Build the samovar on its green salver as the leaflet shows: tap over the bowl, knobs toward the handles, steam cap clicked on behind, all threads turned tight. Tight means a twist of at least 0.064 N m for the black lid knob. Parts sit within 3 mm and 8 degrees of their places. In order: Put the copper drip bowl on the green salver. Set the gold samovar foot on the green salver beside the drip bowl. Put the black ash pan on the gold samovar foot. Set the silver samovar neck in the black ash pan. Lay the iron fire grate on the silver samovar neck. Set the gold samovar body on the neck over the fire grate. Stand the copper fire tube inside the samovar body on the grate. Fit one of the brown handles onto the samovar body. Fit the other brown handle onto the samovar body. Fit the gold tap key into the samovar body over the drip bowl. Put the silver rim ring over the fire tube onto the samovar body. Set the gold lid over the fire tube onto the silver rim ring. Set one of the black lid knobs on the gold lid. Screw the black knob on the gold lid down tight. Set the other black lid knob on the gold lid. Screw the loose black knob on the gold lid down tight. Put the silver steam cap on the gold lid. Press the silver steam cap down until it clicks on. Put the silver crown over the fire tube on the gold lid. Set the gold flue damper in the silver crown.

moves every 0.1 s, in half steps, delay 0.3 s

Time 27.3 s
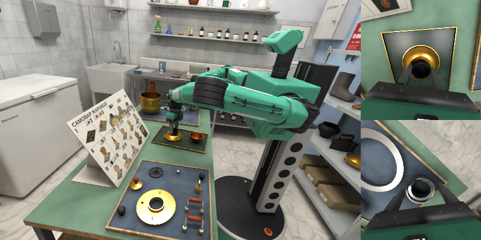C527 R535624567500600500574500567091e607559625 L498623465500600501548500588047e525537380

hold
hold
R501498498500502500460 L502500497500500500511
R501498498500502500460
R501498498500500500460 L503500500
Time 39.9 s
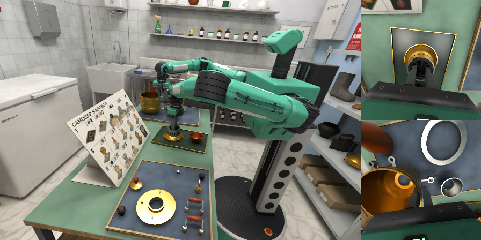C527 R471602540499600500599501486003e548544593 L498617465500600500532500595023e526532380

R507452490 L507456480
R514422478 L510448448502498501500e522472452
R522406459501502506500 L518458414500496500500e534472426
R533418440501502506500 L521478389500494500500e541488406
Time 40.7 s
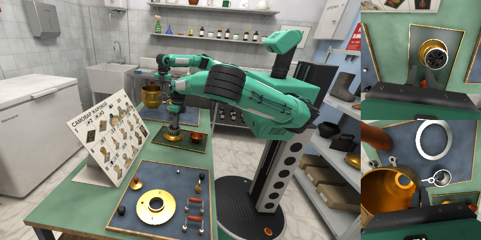C527 R476586532501600500599499484003e548537590 L501607449499600500530500595023e533526365

R555484404499502504500 L523506369498494499500e573522402
R556484402499502504500 L523506369500494500500e579526407
R557486403499504504500 L523506372500494500500e584528415
R556484405 L523508372498494499500e585530423
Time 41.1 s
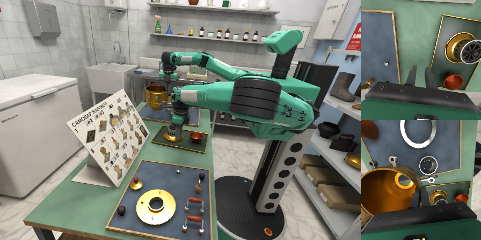C527 R485583516501600501598499482003e545533585 L504608425499600501527500596023e546528341

R557486408500504503500 L523506372498494499500e590532429
R555484407e475472435 L522506373500494500500e592538438
R555486407500502503500e479474430 L522506373e591542442
R555484407501502506500e480474429 L522506373498496499500e588552453
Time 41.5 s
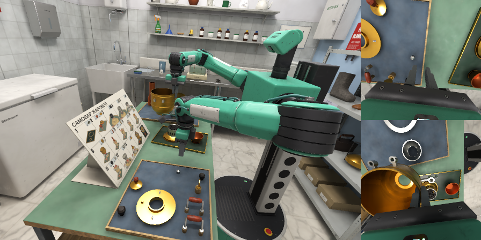C527 R496581495500600500598500480003e540529576 L508610398499600501523499597023e564534322

R554490415501504506500e481480430 L522506373497494500500e585556460
R544504428e483488438 L522504373497494500500
R533520447e485500452 L520504379498494499500
R519524474e489506470 L515502393498494499500
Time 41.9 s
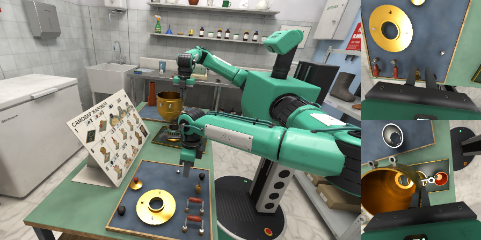C527 R509579472501600500597499477003e534524562 L512612367500600501519499598023e585544309

R507520493500502503500e494508488 L513504413
Re498502496 L509506443499498502500
R502498504 L508506469
L505502486
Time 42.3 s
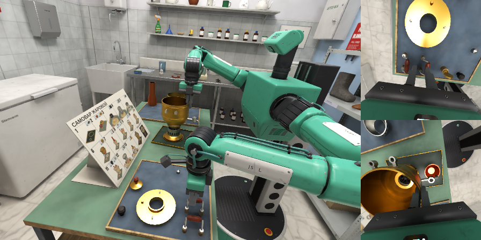C527 R516583460500600500597500476003e531524552 L516614341500600501515499599023e601553303

hold
R500492503501500506500
hold
hold
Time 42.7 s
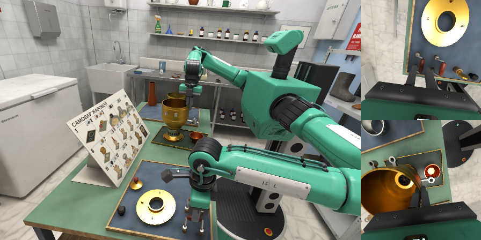C527 R516585460501600500597499475003e531524552 L517615332500600501514499599023e606556302

R502494501
R502494501501500506500
R499494504 L504498505
R501494506 L503496507
R501494506
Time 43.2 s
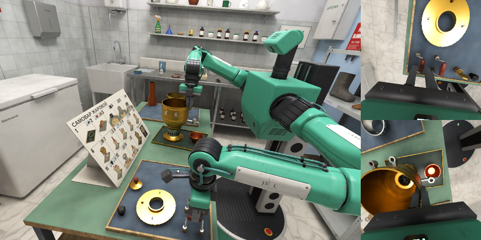C527 R516585460500600500597500475003e531524551 L517615332500600501514499599023e606556302

L502496504
hold
hold
R503494502
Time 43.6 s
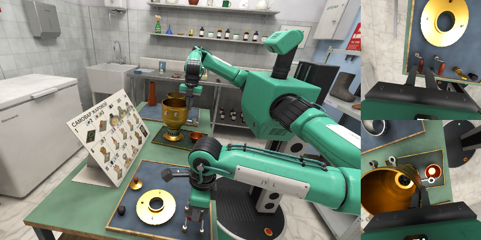C527 R516585460499600501597501475003e531524552 L517615332500600501514499599023e606555302

R503498502
R500502503
R500504503499498504500
R502504501
R503504502
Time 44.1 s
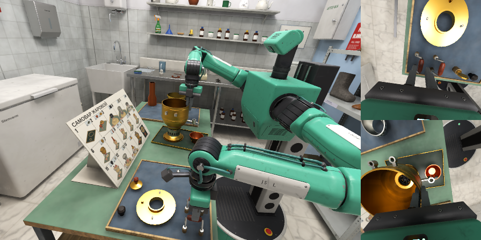C527 R516585460499600501597501475003e531524552 L517615332500600501514499599023e606556302

R503504502
R500502503
R500500503
R500498503
